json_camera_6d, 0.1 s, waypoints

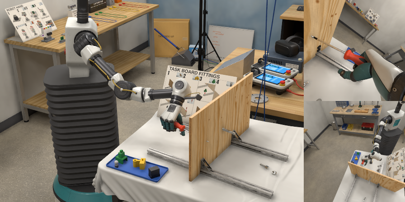R 96 154 1927, 2 95 31, -55 27 -79, 0, tips 53 18 120, 18 27 90, 5 34 69, -9 35 63, -24 37 53. Base. Camera 1853, -3 -90 -44
{"arm": {"position": [0.096, 0.154, 1.927], "rotation": [0.837, 0.155, -0.526, -0.548, 0.274, -0.791], "gripper": 0.000, "thumb": [0.053, 0.018, 0.120], "index": [0.018, 0.027, 0.090], "middle": [0.005, 0.034, 0.069], "ring": [-0.009, 0.035, 0.063], "little": [-0.024, 0.037, 0.053]}, "base": [0.000, 0.000, 0.000]}

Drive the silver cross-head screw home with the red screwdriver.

{"arm": {"position": [0.076, 0.153, 1.889], "rotation": [0.921, 0.208, -0.329, -0.224, -0.408, -0.885], "gripper": 0.000, "thumb": [0.052, 0.018, 0.120], "index": [0.018, 0.026, 0.090], "middle": [0.006, 0.036, 0.065], "ring": [-0.008, 0.038, 0.059], "little": [-0.023, 0.038, 0.053]}, "base": [0.000, 0.000, 0.001]}
